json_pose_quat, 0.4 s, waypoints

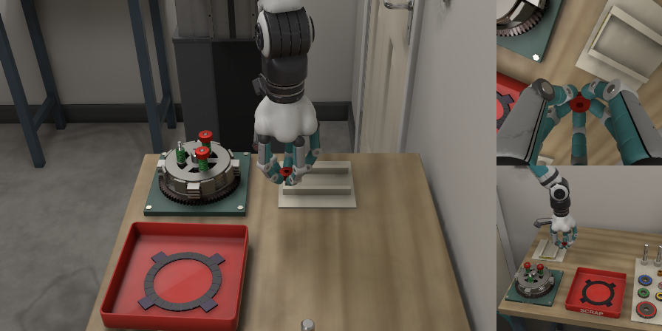R 559 156 945, 0 0 -100, 45 89 0, 20, tips 0 -17 146, 17 -6 146, 11 15 146, -11 14 147, -16 -5 146. Base. Camera 1372 173 1562, -80 -8 -59, -7 100 -5
{"arm": {"position": [0.559, 0.156, 0.945], "rotation": [0.001, 0.233, 0.972, 0.002], "gripper": 0.020, "thumb": [0.000, -0.017, 0.146], "index": [0.017, -0.006, 0.146], "middle": [0.011, 0.015, 0.146], "ring": [-0.011, 0.014, 0.147], "little": [-0.016, -0.005, 0.146]}, "base": [0.000, 0.000, 0.000]}

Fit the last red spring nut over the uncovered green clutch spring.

{"arm": {"position": [0.523, 0.067, 0.973], "rotation": [-0.001, 0.080, 0.997, -0.001], "gripper": 0.005, "thumb": [0.000, -0.001, 0.137], "index": [-0.004, 0.001, 0.133], "middle": [-0.002, -0.003, 0.132], "ring": [0.004, -0.006, 0.131], "little": [0.004, 0.002, 0.133]}}
